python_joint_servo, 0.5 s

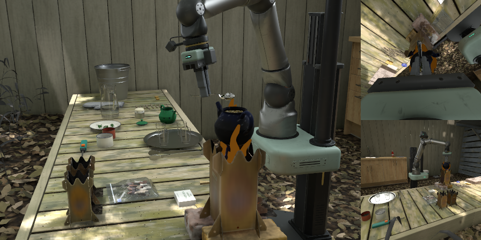R joints -33 18 5 85 10 80 77, 412 338 452, -15 13 -98, -65 -76 0, 6. Torso joints 308. Base. Camera 664 1379 679, -16 -95 -28, -98 18 -2
arm.servo_j([-0.577, 0.307, 0.094, 1.477, 0.172, 1.400, 1.341])
arm.gripper.move(0.006)
torso.move(0.308)
base.move(0.000, 0.000, 0.000)

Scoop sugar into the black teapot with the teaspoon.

arm.servo_j([-0.762, 0.275, 0.083, 1.489, -0.164, 1.381, 1.577])
arm.gripper.move(0.000)
